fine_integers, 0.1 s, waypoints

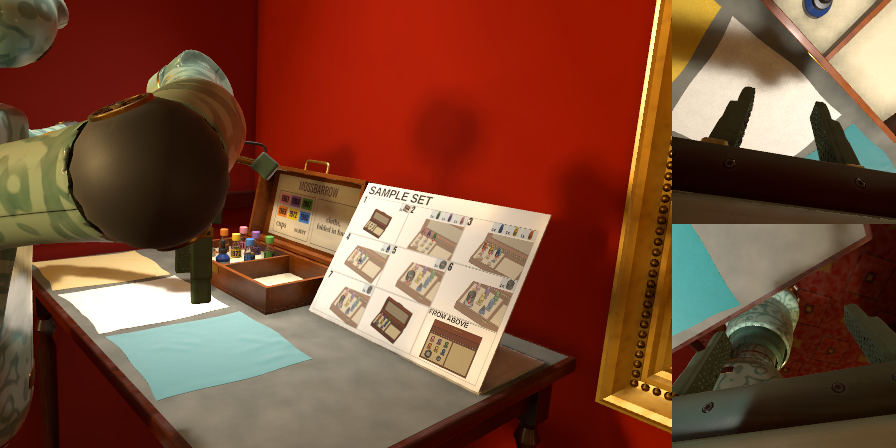R 352 -213 1009, 0 0 -100, 0 -100 0, 110. L 445 379 958, 5 4 -100, 72 -69 1, 55. Base. Camera 252 -839 1200, 40 90 -19, 91 -40 5
35167,-21283,100909,31409,7,-18,11000,44550,37909,95833,-28720,-12322,-895,5495,0,0,0

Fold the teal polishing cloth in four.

35271,-21311,100931,31422,6,-19,11000,47805,34069,95855,-29311,-11051,-887,5495,-89,-127,816
